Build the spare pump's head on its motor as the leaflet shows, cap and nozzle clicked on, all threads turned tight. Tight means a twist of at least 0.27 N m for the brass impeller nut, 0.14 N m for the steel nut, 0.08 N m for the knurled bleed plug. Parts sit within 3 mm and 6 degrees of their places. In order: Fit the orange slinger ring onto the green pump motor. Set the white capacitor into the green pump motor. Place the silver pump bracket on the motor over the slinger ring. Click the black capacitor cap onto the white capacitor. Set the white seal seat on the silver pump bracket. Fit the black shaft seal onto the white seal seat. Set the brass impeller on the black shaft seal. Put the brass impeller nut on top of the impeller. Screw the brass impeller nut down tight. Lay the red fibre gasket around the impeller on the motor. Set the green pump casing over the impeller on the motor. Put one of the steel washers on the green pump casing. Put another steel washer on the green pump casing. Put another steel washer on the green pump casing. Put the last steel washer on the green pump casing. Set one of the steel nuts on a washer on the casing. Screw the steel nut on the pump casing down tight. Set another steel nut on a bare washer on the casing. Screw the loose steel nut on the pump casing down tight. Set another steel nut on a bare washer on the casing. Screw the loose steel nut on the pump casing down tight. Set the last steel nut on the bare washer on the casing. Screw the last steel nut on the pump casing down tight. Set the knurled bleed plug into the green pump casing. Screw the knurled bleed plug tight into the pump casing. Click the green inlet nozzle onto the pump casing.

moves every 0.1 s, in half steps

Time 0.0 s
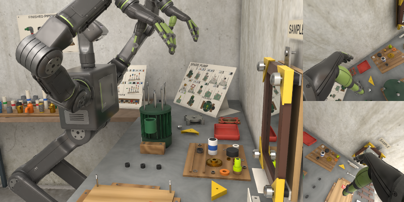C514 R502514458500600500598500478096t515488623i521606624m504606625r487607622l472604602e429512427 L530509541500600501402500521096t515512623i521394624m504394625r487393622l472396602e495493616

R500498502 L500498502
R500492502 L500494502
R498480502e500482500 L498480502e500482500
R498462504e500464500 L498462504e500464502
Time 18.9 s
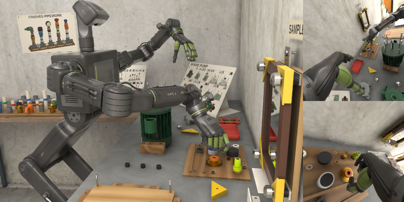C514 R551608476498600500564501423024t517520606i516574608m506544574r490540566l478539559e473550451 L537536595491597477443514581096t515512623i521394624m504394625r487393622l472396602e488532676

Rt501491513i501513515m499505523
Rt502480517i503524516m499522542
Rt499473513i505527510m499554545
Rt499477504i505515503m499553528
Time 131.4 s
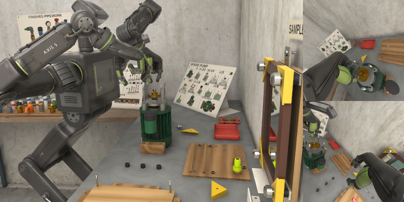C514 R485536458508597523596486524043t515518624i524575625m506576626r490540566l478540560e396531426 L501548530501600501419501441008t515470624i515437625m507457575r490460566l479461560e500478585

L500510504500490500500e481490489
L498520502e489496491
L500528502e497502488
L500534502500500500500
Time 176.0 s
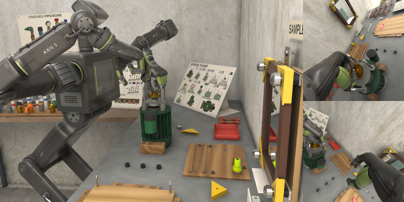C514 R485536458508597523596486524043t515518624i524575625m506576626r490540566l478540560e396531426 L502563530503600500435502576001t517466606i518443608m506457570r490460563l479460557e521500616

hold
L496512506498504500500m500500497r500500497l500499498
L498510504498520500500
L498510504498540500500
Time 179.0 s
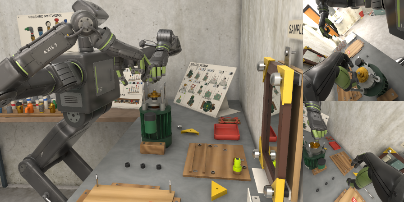C514 R486536458508597523596486524043t515518624i524575625m506576626r490540566l478540560e396532426 L501553529498600493535508593006t518469606i518437608m506457573r490460565l478461559e527522627

L498500502500492500500
L500500504502480500500
L500500504502462500500
L498500504502444500500e483452513
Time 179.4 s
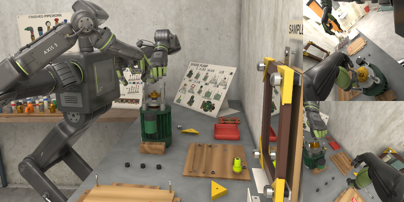C514 R486536458508597523596486524043t515518624i524575625m506576626r490540566l478540560e396532426 L502554529499600494520507598006t518469606i518437608m507457574r490460566l478461559e526520629

L498500504504434498500
L500502504504434498500
L500506504502446500500
L502510504502462502500
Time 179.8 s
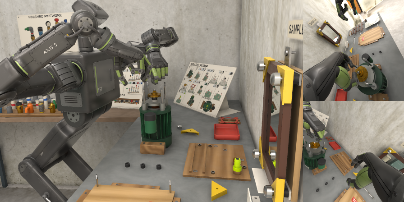C514 R485536458508597523596486524043t515518624i524575625m506576626r490540566l478540560e396532426 L502554530503600496479505598006t518469606i518437608m507457574r490460566l478461559e523509628

L502518504502480502500
L498528504
L498534502
L498530502
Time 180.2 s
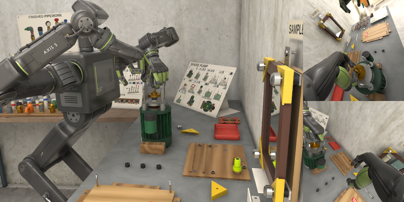C514 R485536458508597523596486524043t515518624i524575625m506576626r490540566l478540560e396532426 L502560530503600497466504594006t518469606i518437608m507457574r490460566l478461559e524510626

L498518502
hold
hold
hold
hold
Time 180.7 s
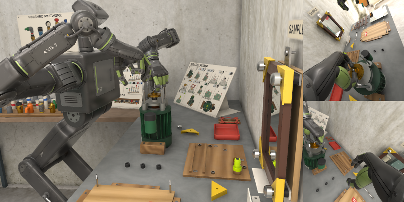C514 R485536458508597523596486524043t515518624i524575625m506576626r490540566l478540560e396532426 L502562530503600497467504594006t518469606i518437608m507457574r490460566l478461559e524511625

L500502504496500498500
L498506504494500498500t500496500i501505500
Le498500504
L498502502t500496501
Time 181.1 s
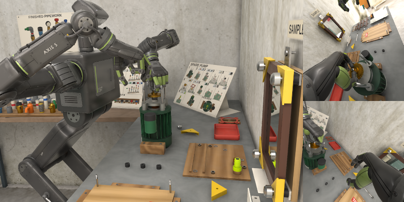C514 R485536458508597523596486524043t515518624i524575625m506576626r490540566l478540560e396532426 L502563530503600494467507594003t518466606i518440608m507457574r490460566l478461559e524512627

Lt500501501i500501500
Lt501493496i502508495m500499499r500500499l501500499
Lt502484491i503516490m500500497r500500497l501500497
Lt503477486i504521485
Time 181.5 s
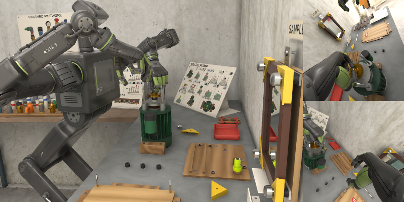C514 R485536458508597523596486524043t515518624i524575625m506576626r490540566l478540560e396532426 L502563530503600494467507594001t518466605i519442607m507457572r490460564l479461557e524511627

Lm500500497r500500497
Lt503477485i504522485m500500497r500500497l501499498
Lm500500497l501499498
Lm500500497r500500497l500499498
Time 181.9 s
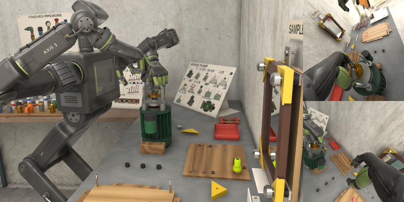C514 R485536458508597523596486524043t515518624i524575625m506576626r490540566l478540560e396532426 L502563530503600494467507594000t518464606i519442607m507457569r490460561l479460555e524511626

L500502502500506500500m500500497r500500497l500500498
L500502502498530500500
L500502500498556500500m500500497r500499498l500499498
L500502500498570500500
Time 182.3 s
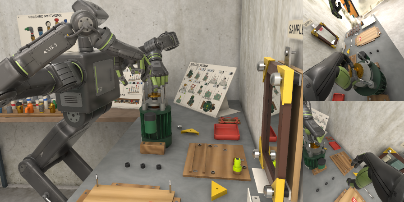C514 R485536458508597523596486524043t515518624i524575625m506576626r490540566l478540560e396532426 L502563530502600493486507599000t520464606i519442608m507457566r490460558l479460553e524515630

L500502500498576500500e514560503
L498502498498568500500i505522484m500499498r500499499l500499499e521576489
L498502500498540500500
hold
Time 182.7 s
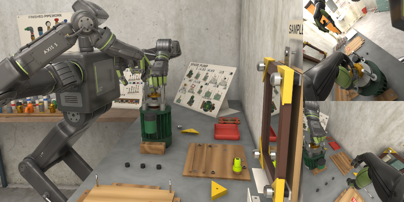C514 R486536458508597523596486524043t515518624i524575625m506576626r490540566l478540560e396531426 L502563530499600492529508595000t524463605i518442608m507456563r490459557l478458551e527526629

Li505522483m500499499r499499499
hold
Lt498487492i503515491
L498500500t499498499i500503499m500501500r501500500
L498494500t500502500i500499500
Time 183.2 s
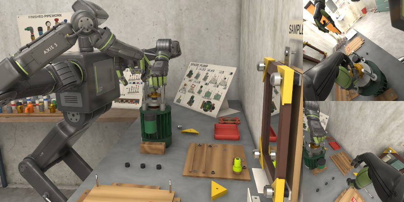C514 R486536458508597523596486524043t515518624i524575625m506576626r490540566l478540560e396531426 L502563529499600492530508595000t524463606i518442608m507455562r490458556l478458551e527527629

L498480502t500504501i499496500
L500468502t500504500i500496500
L500462502
L498468502t498501500i500498500m500500504r499501502l500501501
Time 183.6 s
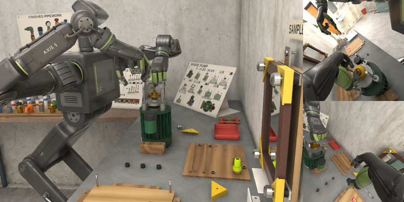C514 R485536458508597523596486524043t515518624i524575625m506576626r490540566l478540560e396531426 L502558529499600492531508595006t524468606i518438609m507456563r491458556l478458551e527525628

Lt496501500m500501507r499502506l500502505
Lt495500500m500502507l500501503
Lt496501500m500500506l501502505
Lm500499505r500500502l501501504
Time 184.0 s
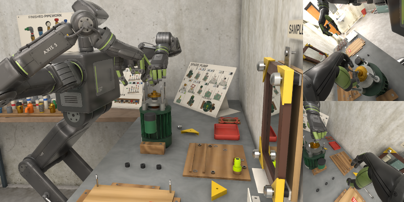C514 R485536458508597523596486524043t515518624i524575625m506576626r490540566l478540560e396531426 L502556529499600492531508595006t519468606i518437608m507457570r490460562l478460555e527524628

Lt498501500r500500502
Lt499500500r500500502
L500498502500500498500r500500502l500500501
L498504504501500490500r500500502l500500501
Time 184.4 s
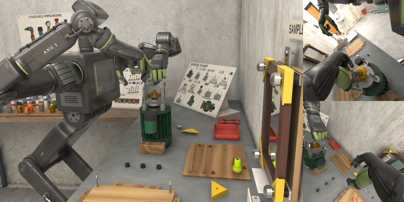C514 R486536458508597523596486524043t515518624i524575625m506576626r490540566l478540560e396531426 L502556529499600492531508595007t518469606i518437608m507456573r490460564l479461559e527524628

L498510504503500484500m500500501
L498518502503500484500
L498522502501500488500
L498524502
